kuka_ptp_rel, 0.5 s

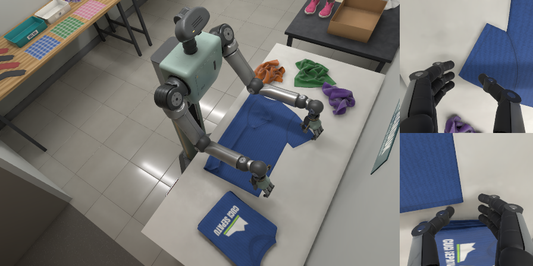R joints 18 0 4 92 -4 -103 1, 588 -256 892, 12 1 -99, 99 -2 12, 46, tips 0 -33 145, 23 31 146, 0 31 147, -23 31 146. L joints 34 -2 0 67 -10 -95 2, 672 199 881, 10 -2 -100, -98 16 -10, 46, tips 0 33 145, 23 -31 146, 0 -31 147, -23 -31 147. Torso joints 834. Base. Camera 741 -734 2266, -39 37 -84, 82 55 -14

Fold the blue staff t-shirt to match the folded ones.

R: PTP_REL {A1 -1.24, A2 0.10, A3 -0.37, A4 -2.35, A5 0.10, A6 0.78, A7 0.25}
R: GRIP(42.6)
R: SET_thumb({thumb_x 0.0, thumb_y -1.7, thumb_z 1.2})
R: SET_index({index_x 0.0, index_y -1.1, index_z 0.0})
R: SET_middle({middle_x 0.0, middle_y 0.8, middle_z 0.0})
R: SET_ring({ring_x 0.0, ring_y -1.0, ring_z 0.0})
L: PTP_REL {A1 0.81, A2 1.12, A3 -0.34, A4 -4.71, A5 1.83, A6 2.09, A7 1.80}
L: GRIP(42.5)
L: SET_thumb({thumb_x 0.0, thumb_y 1.7, thumb_z 0.2})
L: SET_index({index_x 0.0, index_y 1.0, index_z 0.0})
L: SET_middle({middle_x 0.0, middle_y -0.8, middle_z 0.0})
L: SET_ring({ring_x 0.0, ring_y -0.3, ring_z 0.5})
